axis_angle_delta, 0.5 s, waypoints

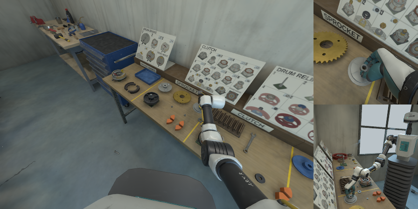R 668 -241 27, 11 26 -96, 91 -41 0, 11, tips 15 29 124, 15 66 125, 6 43 73, -10 40 65, -21 39 58. Base. Camera 71 9 678, 65 10 -75, 15 -99 0

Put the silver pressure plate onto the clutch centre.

position: -1.4 -0.1 3.9; rotation: -0.13 0.01 0.99 3.5; gripper: 0.0; thumb: 0.1 0.9 -0.2; index: 0.1 -0.9 -0.2; middle: 0.0 0.0 -0.6; ring: 0.0 0.0 -0.6; little: 0.1 0.1 -0.5
base: 0.0 0.0 0.0
